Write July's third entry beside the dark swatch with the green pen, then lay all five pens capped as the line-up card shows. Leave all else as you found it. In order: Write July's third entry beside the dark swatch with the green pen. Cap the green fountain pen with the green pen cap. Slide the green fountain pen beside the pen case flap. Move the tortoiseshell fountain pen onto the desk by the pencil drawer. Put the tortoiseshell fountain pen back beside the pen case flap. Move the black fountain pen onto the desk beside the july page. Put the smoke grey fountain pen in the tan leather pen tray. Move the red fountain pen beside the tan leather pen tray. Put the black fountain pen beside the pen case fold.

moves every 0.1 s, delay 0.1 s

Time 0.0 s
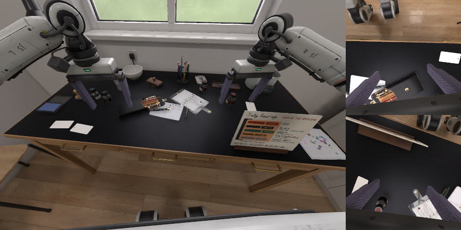C548 R570586349500600500400500494128e610539289 L439579333500600500400500494128e389535283

hold
B504500500
B516500500
B531500500
B544500500
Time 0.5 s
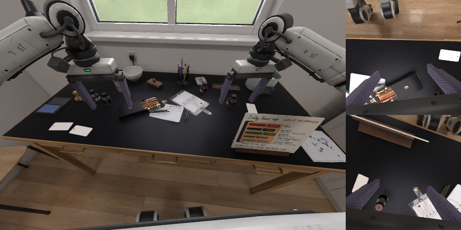C548 R570586350500600501400500493128e610539288 L440579333500600500400500494128e389535281

B552500500
B556500500
B555500500
B550500500
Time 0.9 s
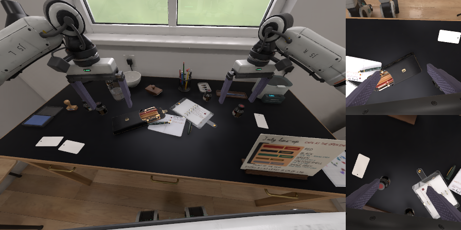C548 R570586349500600500400500494128e610539286 L439579333500600500400500494128e390535279

B541500500
B528500500
B513500500
hold
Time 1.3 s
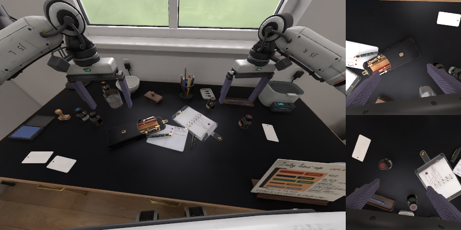C548 R570587349500600500400500494128e610539288 L440579333500600499400500494128e389535281

hold
hold
hold
hold
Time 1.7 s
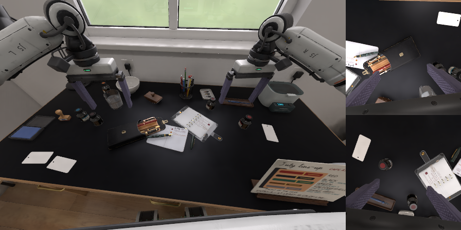C548 R570586349500600500400500493128e610539289 L440579333500600500400500494128e389535283

hold
hold
Re503490498
Re504482497 Le500500501
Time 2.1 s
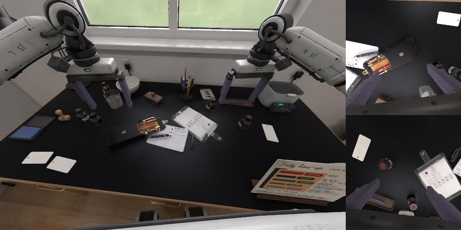C548 R570586349500600500400500493128e610539289 L440579333500600500400500494128e389535283

Re503481497 Le500500501
Re503481496
Re501482498
Re500482498
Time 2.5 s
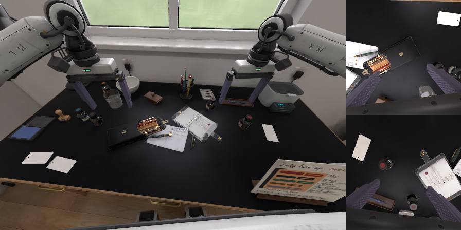C548 R570586349500600500400500494128e611531288 L439579333500600500400500494128e389535283

Re499480498
Re499480497
Re498480497
hold
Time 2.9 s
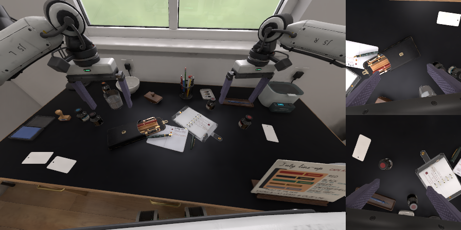C548 R570587349500600500400500494128e611523287 L440579333500600500400500494128e389535283

hold
hold
R486505496494511500460 L511507498494489499460
R472510492487523501460 L523514496488478498460
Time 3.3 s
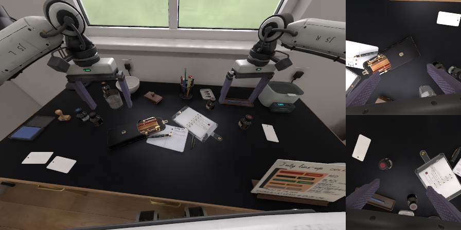C548 R569586349500600499400500496128e610520286 L440579333500600499400500491128e389535283

R462514490483530503460e471504523 L530520495484471495460e516480510
R456516487481535505460e473509520 L535521493483465492500e511483507
R452517484481539509460e483517515 L538521493483460489500
R448519484481542513460e498522505 L541526492483459485460
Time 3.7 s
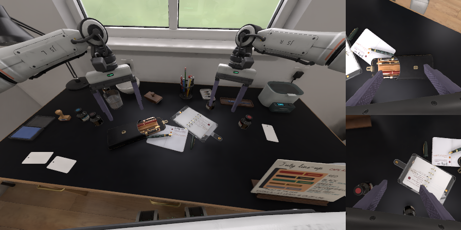C548 R551593344487596475410499544088e599522296 L454588330515596477416500445100e397532288

R447519485483543516460e514524494 L543526492486458482460
R448518485485543519460e526525486 L543525492489458480460
R451517485489541521460 L540524493492460479460e470537469
R454516487493538520460 L536522494495463480460
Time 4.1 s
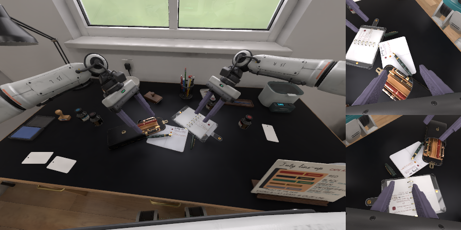C548 R528602337446580474456500590048e603532294 L473600327555582481466500406077e391545283

R460512488496533519460 L531518494498468482460
R469508491499527516469 L525514495501474485473
R483504495500515509500 L514507497501485491500
R495501498501505503500 L504501498
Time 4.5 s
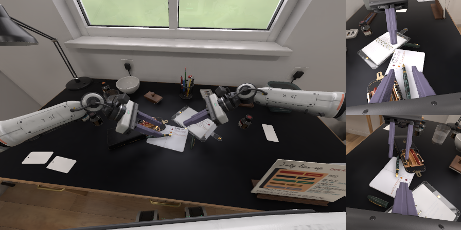C548 R512607332422563500500501600000e615541284 L486608324575566507510500401035e380557269

hold
L500500500
hold
hold
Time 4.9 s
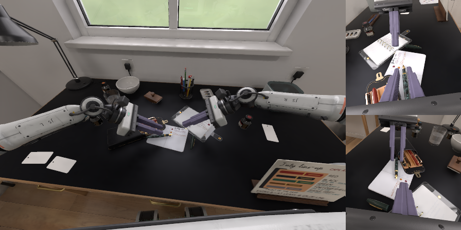C548 R511607332421562502502500600000e616542282 L486607324576564509512500401021e380558268

R500511500 L500512500
R500521500 L500522500
R500521500500501501500 L500521500
R500514500 L500514500
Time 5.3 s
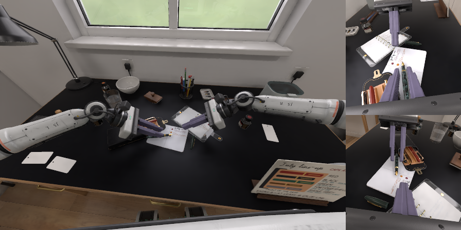C548 R511613332421562502502500600000e616544283 L486613324576564509511500401021e380560267

R500509500 L500510500
R500506500 L500507500
R500503500
hold
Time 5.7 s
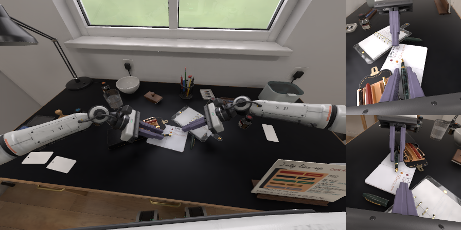C548 R511617332421561502503500600000e615547283 L486617324576564509511500401021e381562267

L500500500500500500479
hold
hold
hold
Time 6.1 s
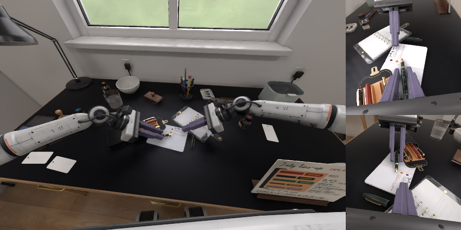C548 R511617332421561502503500600000e615547283 L486617324576564509511500401021e381562267

hold
hold
hold
hold
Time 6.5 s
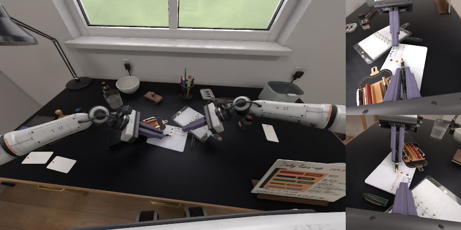C548 R511617332421561502503500600000e615547283 L486617324576564509511500401012e381562267

R500501500 L500495500500499503500
L501489499499497507500
L503483496497494516500
L504479494495492524500
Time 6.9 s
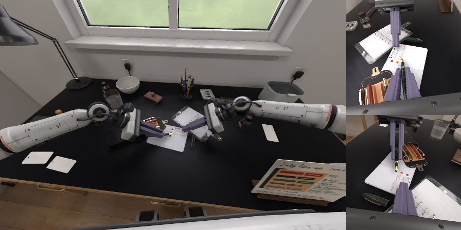C548 R511617332421561503503500600000e615547283 L487614324570571510515499401012e381560269

L505480492493489529500
L506484490491487532500
L507490492490487532500
L509497494490488530500
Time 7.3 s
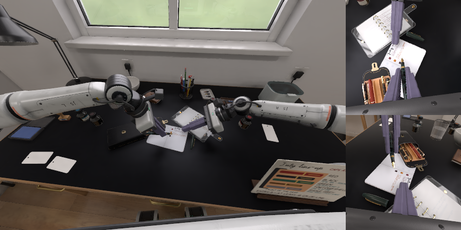C548 R511617332421561502503500600000e615547283 L489606320531595510532500405012e394544286

L509502496491491524500
L507504498493494517500
L503503499496496508500
L501501500499499502500
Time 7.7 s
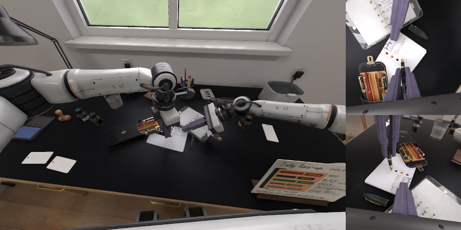C548 R511617332421561503503500600000e615547283 L492607319497600499543500410012e420536298

hold
hold
L500504506
L499507511
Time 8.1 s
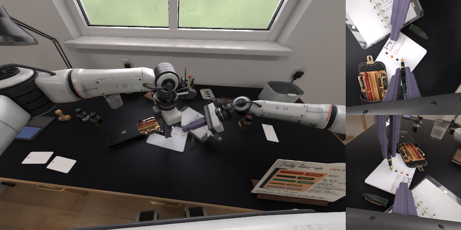C548 R511617332421561502503500600000e615547283 L492607319497600499544500410012e422536299

L499507508
L500504503
L505502500
L509501498
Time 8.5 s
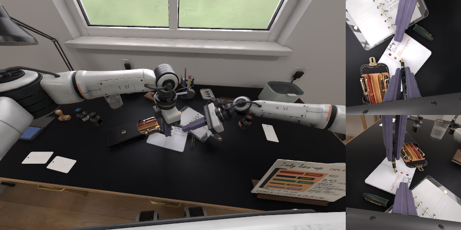C548 R511617332421561503503500600000e615547283 L492610322497600499544500410012e423537299

L511501495
L511501494
L512501496
L513501498
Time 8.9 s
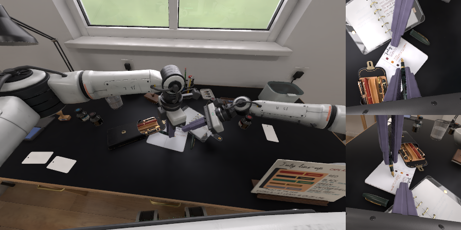C548 R511617332421561502503500600000e615547283 L497609321497600499544501410012e426537299

L513501496
L512501494
L512501496
L512501498
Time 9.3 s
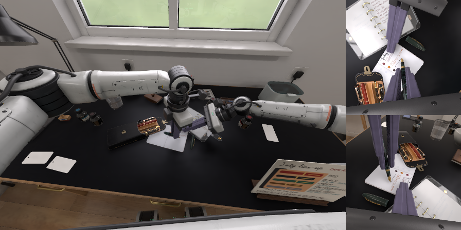C548 R511617332421561503503500600000e615547283 L502609319497600499544501410012e431537300

L512501497
L509500495
L497498499
L483497505
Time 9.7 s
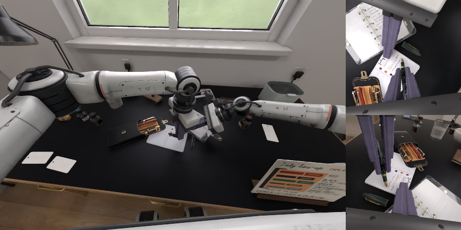C548 R511617332421561502503500600000e615547283 L506609317497600499544500410012e435537300

R500501500 L469499509e473494498
L463502510e468495495
L474504506e478501496
L491505502
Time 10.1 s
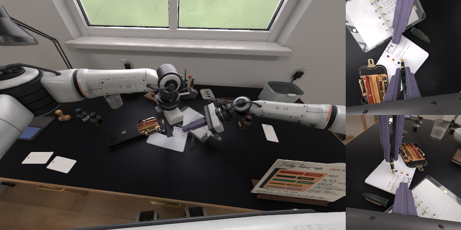C548 R511617332421561502503500600000e615547283 L493609321498600499544500410012e424536299

L504502500
L510501499
L512501496
L512501494
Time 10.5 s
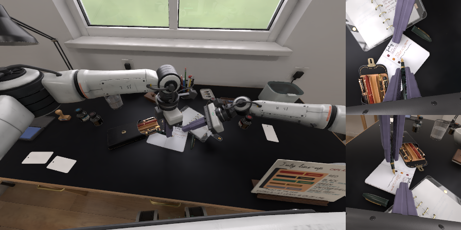C548 R511617332421561503503500600000e615547283 L494609321497600499544501410012e424536299

L512501496
L513501498499500500500
L513501496
L512501494
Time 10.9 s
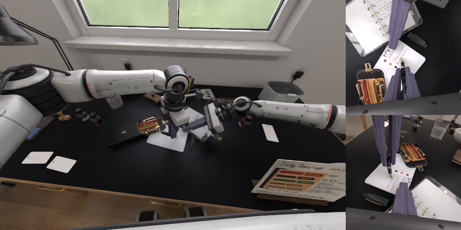C548 R511617332421561503503500600000e615547283 L499609319496600499544501410012e429536300

L512501496
L513501498
L513501496
L509501495
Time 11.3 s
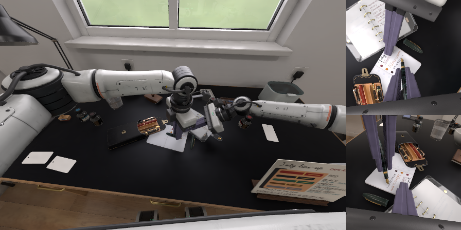C548 R511617332421561503503500600000e615547283 L504609318496600499544501410012e433536300

L497498499
L483497505
L468499509
L462503510
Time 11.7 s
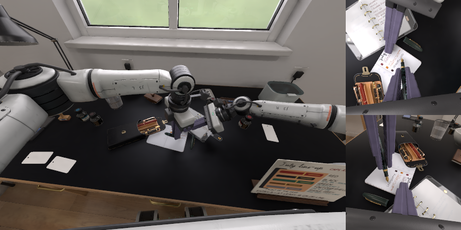C548 R511617332421561502503500600000e615547283 L500608318497600499544500410012e432536300

L475505507
L492504502
L504502500
L509502499
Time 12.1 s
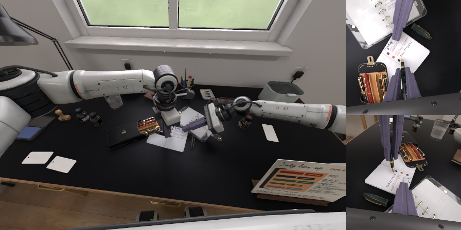C548 R511617332421561503503500600000e615547283 L492610320497600499544500410012e422536299

L512502496
L513502494
L513502495
L514502497
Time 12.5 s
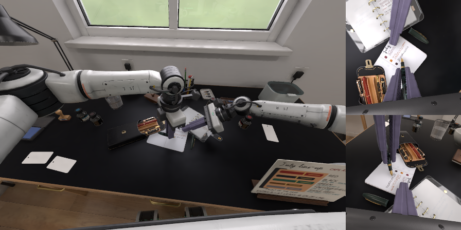C548 R511617332421561503503500600000e615547283 L496609319496600499544501410012e426536299

L514502496
L513502494
L513502495
L513501497
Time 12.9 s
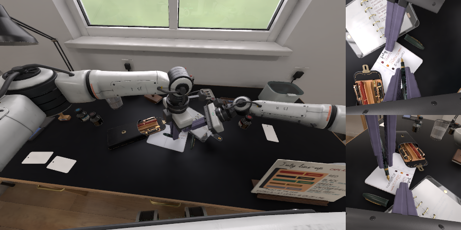C548 R511617332421561502503500600000e615547283 L501609318496600499544501410012e430536300

L513501496
L510501495
L498498499
L483496505
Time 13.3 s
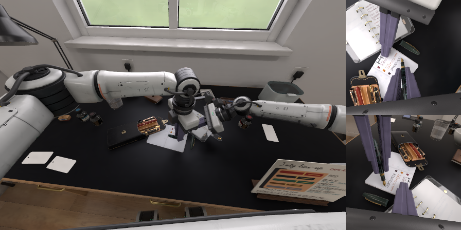C548 R511617332421561502503500600000e615547283 L505609316497600499544500410012e434537300

L468499509
L463502510
L475505506
L492505502
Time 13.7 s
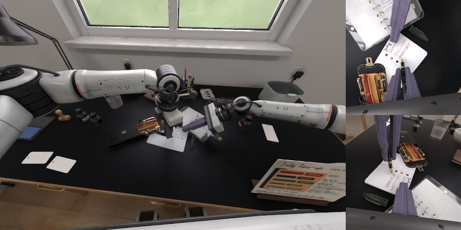C548 R511617332421561502503500600000e615547283 L492609320497600499544500410012e424536299

L504503500
L510502499
L513502496
L513502494
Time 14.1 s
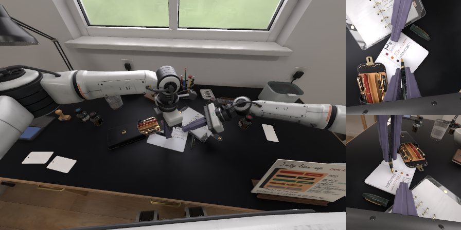C548 R511617332421561503503500600000e615547283 L493610319496600499544501410012e424536299

L513502495
L514502497
L514502496
L513502494
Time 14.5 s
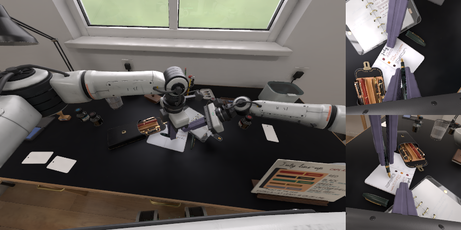C548 R511617332421561503503500600000e615547283 L498609318496600499544501410012e428536300

L513502495
L514502497
L513501496
L511500495
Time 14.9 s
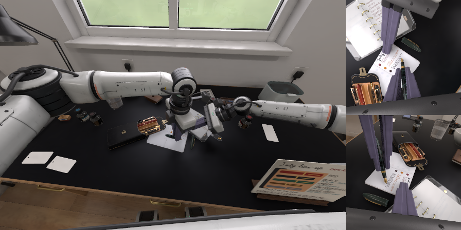C548 R511617332421561502503500600000e615547283 L504609316497600499544500410012e432537300

L505494497
L499490501
L498492502
L500497501
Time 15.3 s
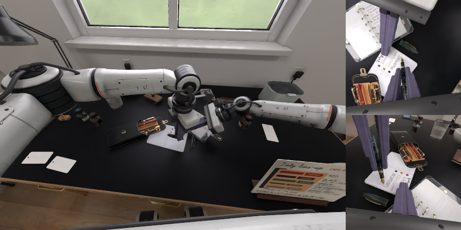C548 R511617332421561502503500600000e615547283 L505607316497600499544500410012e434536300

hold
hold
hold
hold
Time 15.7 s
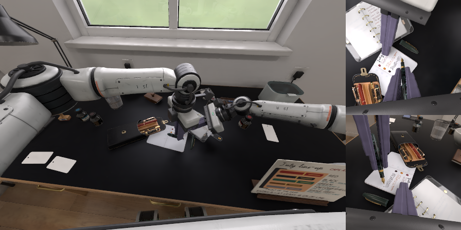C548 R511617332421561502503500600000e615547283 L505606316497600499544500410012e434535300

Re501507497
Re501514495
Re501514495
R500500500500500500526e501510496 L498498501500501497500
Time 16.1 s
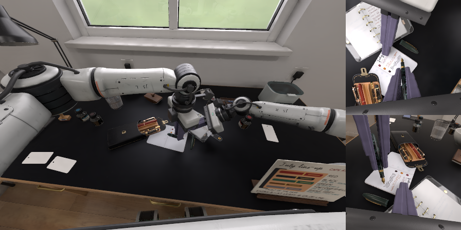C548 R511617332421561502503500600000e616550281 L505606316497600499544500410012e434535300

R500496500e502505496 L496492502502503491500
R500492500500502499500e503501496 L493487504503505485500
R501488499500508498500e508490494 L491483505502507480500
R502488499500514497500e511483492 L491482505501507479500
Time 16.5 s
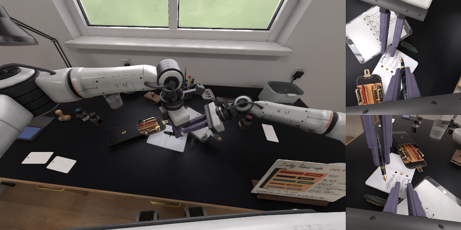C548 R511615332422562505506500600026e616553280 L503602317514599502538496408012e423536299

R501490498499516496500 L493485503501506483500
R501494497499516496500 L495489503500504487500
R502495498499516497500 L496491503499504489500
R502494497498516497500e503484499 L496491503499504489500
